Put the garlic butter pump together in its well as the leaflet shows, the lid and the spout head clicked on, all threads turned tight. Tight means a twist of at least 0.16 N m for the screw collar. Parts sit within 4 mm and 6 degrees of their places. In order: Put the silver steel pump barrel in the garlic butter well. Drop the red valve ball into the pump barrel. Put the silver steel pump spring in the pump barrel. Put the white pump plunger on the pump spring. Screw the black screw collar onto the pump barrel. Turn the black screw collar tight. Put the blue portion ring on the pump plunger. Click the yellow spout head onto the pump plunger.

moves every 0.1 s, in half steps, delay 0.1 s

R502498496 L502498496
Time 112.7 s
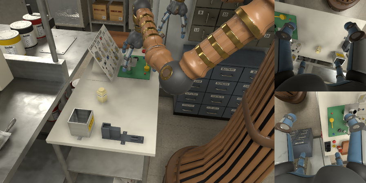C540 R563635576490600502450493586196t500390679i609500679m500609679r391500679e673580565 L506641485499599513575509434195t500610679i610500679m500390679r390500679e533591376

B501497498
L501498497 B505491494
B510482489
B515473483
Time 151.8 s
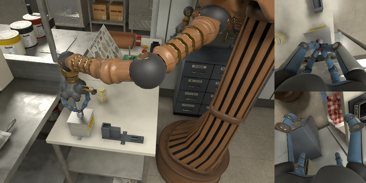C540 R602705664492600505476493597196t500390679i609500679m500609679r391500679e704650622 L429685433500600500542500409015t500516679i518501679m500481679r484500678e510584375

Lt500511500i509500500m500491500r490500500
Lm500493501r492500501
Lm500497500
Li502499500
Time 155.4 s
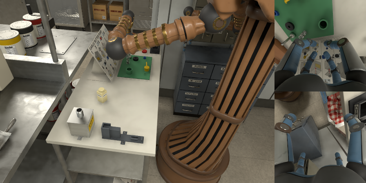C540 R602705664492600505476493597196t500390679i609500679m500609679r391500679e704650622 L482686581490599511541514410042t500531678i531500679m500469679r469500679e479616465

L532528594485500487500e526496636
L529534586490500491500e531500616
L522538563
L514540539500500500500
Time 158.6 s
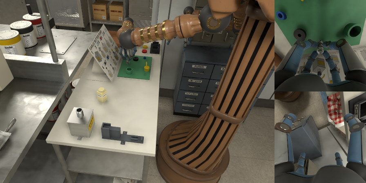C540 R602705664491600505476493597196t500390679i609500679m500609679r391500679e704650622 L488712607500600500542500409033t500526678i525500679m500474679r474500679e492622504

Lt500496501i494500500m500505500r505500500
Lt500496501i494500500m500505500r505500500
Lt500496500i494500500m500505500r506500500
Lt500494500i500500499m500503500r501500499
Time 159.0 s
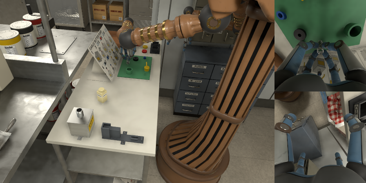C540 R602705664491600505476493597196t500390679i609500679m500609679r391500679e704650622 L488712607500600500542500409023t500521679i520500680m500479679r479500680e492622504

Lt500496498i493500496m500506497r507500496
Lt500491494i484500491m500513492r515500491
Lt500487491i477500487m500521487r522501487
Lt500486492i477500487
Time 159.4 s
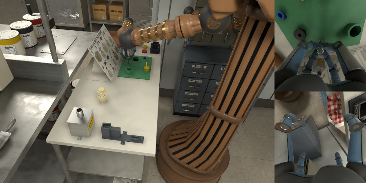C540 R602705664491600505476493597196t500390679i609500679m500609679r391500679e704650622 L488712607500600500542500409019t500520679i519500679m500481679r480499679e492622504

hold
hold
L500476498
L500454494502500500500
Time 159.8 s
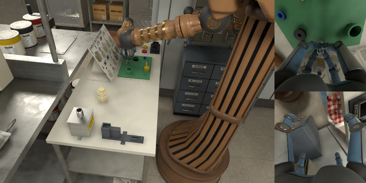C540 R602705664491600505476493597196t500390679i609500679m500609679r391500679e704650622 L488712607500600500542500409018t500519678i518500679m500481678r481499678e492622504

L495440482
L490438461502500502500e474478462
L482442435508500506500e464482424
L473448410512500509500e462492390
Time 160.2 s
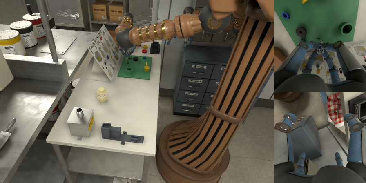C540 R602705664491600505476493597196t500390679i609500679m500609679r391500679e704650622 L487701603499600501542502409018t500519678i518500679m500481678r481499678e488619498

L470454398517500513500e470500368
L470458396521500519500e482506361
L474464398523500523500e494508359
L476470402523500525500e506510362
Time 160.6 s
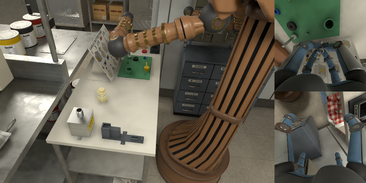C540 R602705664491600505476493597196t500390679i609500679m500609679r391500679e704650622 L480690583488598515541518411018t500519678i518500679m500481678r481499678e481618469

L476472404520500529500i478498488m499519489e516508365
L476472402518498529500e524506369
L474472398514498529500e530500374
L472472396510498527500e533494382
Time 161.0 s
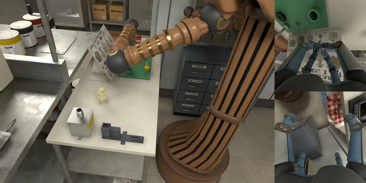C540 R602705664491600505476493597196t500390679i609500679m500609679r391500679e704650622 L473683563468590530535541416018t500519678i518500679m500481678r481499678e483620438

L470474396503498520500e532482396
L470474396497496516500e530472408
L468474396493496512500e527462417
L470476396490496507500e522454425
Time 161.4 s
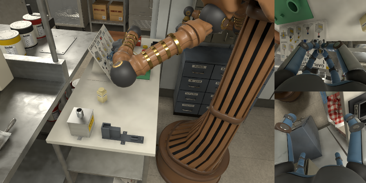C540 R602705664491600505476493597196t500390679i609500679m500609679r391500679e704649622 L466677541453582534529550418018t500519678i518500679m500481678r481499678e490616413

L468474396488494505500e522448431
L468476396486494503500e524448435
L468476398486496503500e528448438
L468478398486496501500e530444440
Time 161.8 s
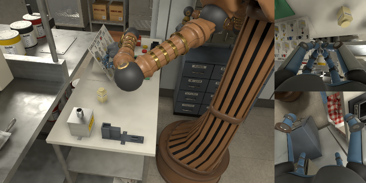C540 R602705664491600505476493597196t500390679i609500679m500609679r391500679e704650622 L458672518448581525529545415018t500519678i518500679m500481678r481499678e496606396

L468478396484496495500e527436446
L468478396485496489500i478498487e525430455
L466478398483496483500e520424461
L464478398483496475500e516420471
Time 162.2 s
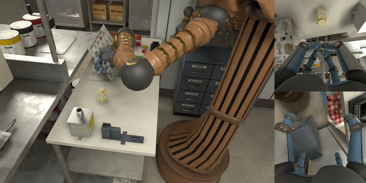C540 R602705664491600505476493597196t500390679i609500679m500609679r391500679e704650622 L451668495450585515532534412018t500519678i518500679m500481678r481499678e503593383

L466482400486498469500e513428481
L466482402488498465500e511436485
L464484400490498463500e505448490
L464486400492500461500
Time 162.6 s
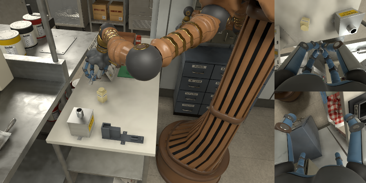C540 R602705664492600505476493597196t500390679i609500679m500609679r391500679e704650622 L443664473469595504539517409018t500519678i518500679m500481678r481499678e507577377

L466488398496500466500
L466492396500500472500
L468500398499500480500e508500492
Re498496500 L472506406499500488500e508500494
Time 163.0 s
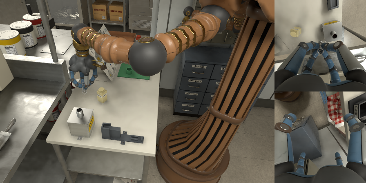C540 R602705664492600505476493597196t500390679i609500679m500609679r391500679e704650622 L435662451494600501541504409018t500519678i518500679m500481678r481499678e510573375

L478518427498498494500e506510492
L487528449e504514496
L495530476
L500526494
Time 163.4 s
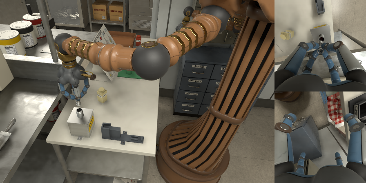C540 R602705663492600505476493597196t500390679i609500679m500609679r391500679e704650622 L430666435501600501542501409018t500519678i518500679m500481678r481499678e512574373

L502516502i477498486r520502489
hold
L504498500
hold
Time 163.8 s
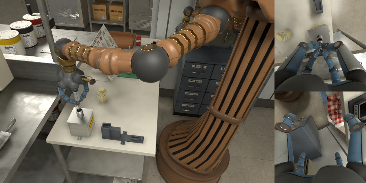C540 R602705664492600505476493597196t500390679i609500679m500609679r391500679e704650622 L429670434500600500542500409018t500519678i518500679m500481678r481500679e511576373

hold
hold
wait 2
L504498504
hold
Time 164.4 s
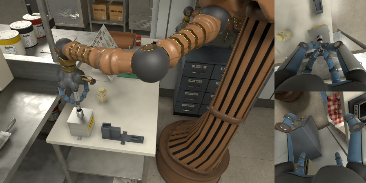C540 R602705664492600505476493597196t500390679i609500679m500609679r391500679e704650622 L429670434500600500542500409018t500519678i518500679m500481678r481500679e512576373

hold
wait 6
L504508500500500498500
L504518500500500496500
L504520502
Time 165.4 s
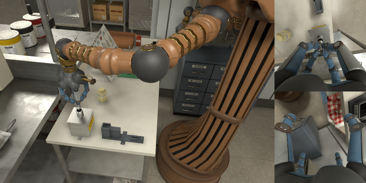C540 R602705664492600505476493597196t500390679i609500679m500609679r391500679e704650622 L430671434501600500542500409018t500519678i518500679m500481678r481500679e511577373

L502516500
L502512500
L502510500t500488493r520500489
L502506500
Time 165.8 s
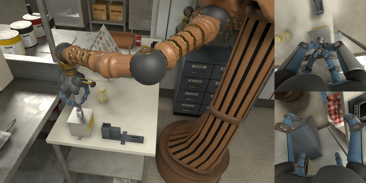C540 R602705664492600505476493597196t500390679i609500679m500609679r391500679e704650622 L430676434502600501542500409018t500519678i518500679m500481678r481500679e510580374

hold
hold
hold
L504514500
L504532500e492512508
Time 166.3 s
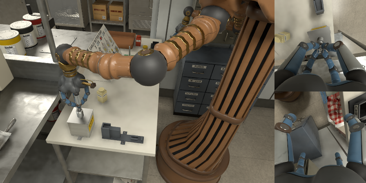C540 R602705664492600505476493597196t500390679i609500679m500609679r391500679e704650622 L430677434502600500542500409018t500519678i518500679m500481678r481499679e510581374

L502538500e496516506
L502530500
L504516500
L504504500
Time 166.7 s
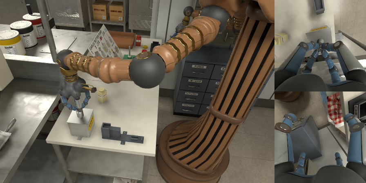C540 R602705664492600505476493597196t500390679i609500679m500609679r391500679e704650622 L430684434502600501542500409018t500519678i518500679m500481678r481499679e510584375

hold
hold
L502496500t500491495i483499490m499515491r515501492
Lt500497499i494500497m500505498r505500498
L502496500t500501500i501500500m500499500r499500500
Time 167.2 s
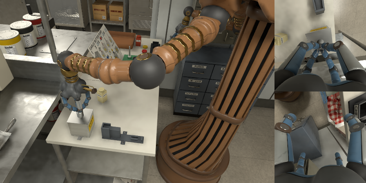C540 R602705664492600505476493597196t500390679i609500679m500609679r391500679e704650622 L430685434502600500542500409018t500519678i518500679m500481678r481500679e510585375

Lt500501500i501500500m500499500r499500500
Lt500502499i501500499m500498499r498500499
Lt500502499i502500499m500498499r498500499
Lt500506500i507500500m500494500r495500500
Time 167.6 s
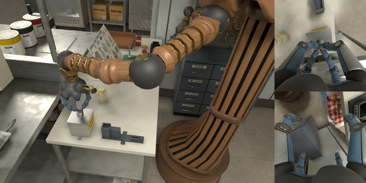C540 R602705664492600505476493597196t500390679i609500679m500609679r391500679e704650622 L430684434502600500542500409023t500521678i520500679m500479678r478499679e510584375

Li507500500r495500500
hold
Lt500501500i502500500
L504494502t500498500i498500500m500501500r501501500
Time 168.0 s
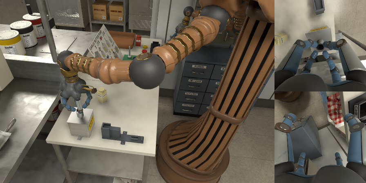C540 R602705664492600505476493597196t500390679i609500679m500609679r391500679e704650622 L430684434502600500542500409034t500527679i527500679m500474679r473499679e510584375

L506476508t500496499i494500498m500505498r505501498
L509458521t500498500i498500500m500502500r502500500
L517456551500500506500t500497499i494500498m500505498r505500498
L527462584499500510500t500501501i502500501m500499501r499500501e485478511
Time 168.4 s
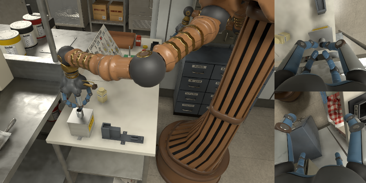C540 R602705664492600505476493597196t500390679i609500679m500609679r391500679e704650622 L431679438501600500542500409028t500524678i523500678m500476678r476500678e510582375

L534472600499500516500e483482513
L536478602501500524500i503500501e485490513
L540486601502502530500e494504506
L538486598506502534500e494514508
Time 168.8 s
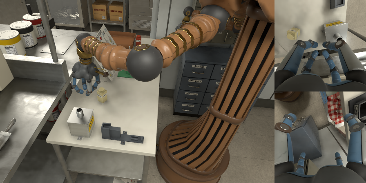C540 R602705664492600505476493597196t500390679i609500679m500609679r391500679e704650622 L437673459486599500542506409029t500525679i524500679m500476679r476500678e507579377

L536492596508500537500e491528510
L534492594510502537500e489542515
L536494596514502533500e489552517
L536496600516502529500
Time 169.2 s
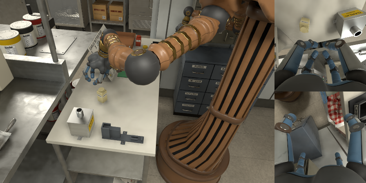C540 R602705664492600505476493597196t500390679i609500679m500609679r391500679e704650622 L445671480460592506537522410029t500525679i525500679m500476679r475500679e506584379

L536498602517504523500
L536498602517504517500
L534498602515504509500e467552552
L534498602516504503500e462542560
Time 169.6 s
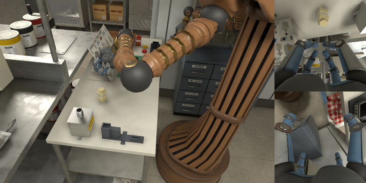C540 R602705664492600505476493597196t500390679i609500679m500609679r391500679e704650622 L452671503448583518531539413029t500525679i525500679m500476679r475500679e502598386

L534498602514504499500
L534500604512504497500
L532500602512504497500
L534502602512506497500e468536574
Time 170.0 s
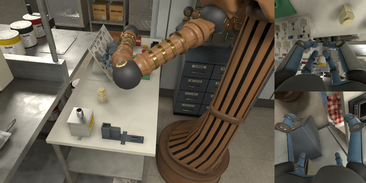C540 R602705664492600505476493597196t500390679i609500679m500609679r391500679e704650622 L459671526450582527529546416029t500525679i525500679m500476679r475500679e493607401

L534500602512506495500e469532578
L534502602512504495500e473534581
L532504602510504495500e477534585
L532502602508504492500e477526589
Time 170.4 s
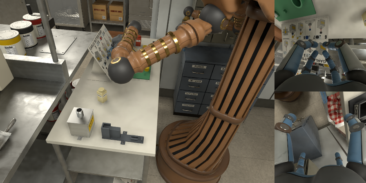C540 R602705664492600505476493597196t500390679i609500679m500609679r391500679e704650622 L467671549454581536529552419029t500525679i525500679m500476679r475500679e487615418

L532502602505504486500e474514599
L532504602499504482500e474506609
L530506602491504477500e475494623
L530506602485502475500e478486635
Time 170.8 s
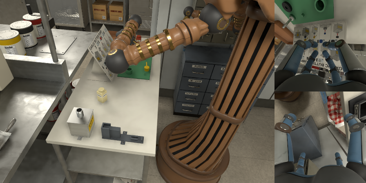C540 R602705664492600505476493597196t500390679i609500679m500609679r391500679e704650622 L475673572465586537533548419029t500525679i525500679m500476679r475500679e482618440

L528504598482502473500e484478641
L527504594478502473500e493476644
L527506592475500475500e503470646
L528510594473500476500
